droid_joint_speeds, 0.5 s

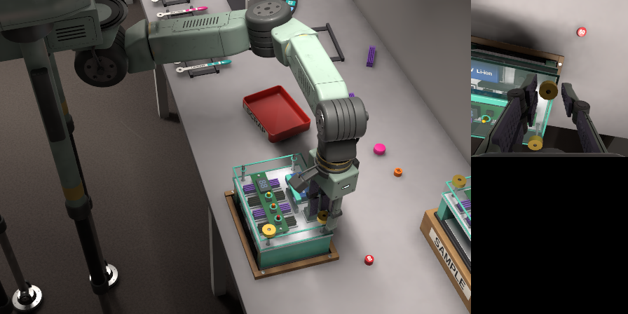R joints 12 100 81 82 81 100 72, 560 -464 128, 0 0 -100, 20 -98 0, 33. Torso joints 618. Base. Camera 164 -1179 1135, 20 65 -73, 96 -29 0

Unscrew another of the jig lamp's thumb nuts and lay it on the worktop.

[0.00, 0.00, 0.00, 0.01, 0.00, 0.00, 1.99, 0.72, 0.001, 0.000, 0.000, 0.000]
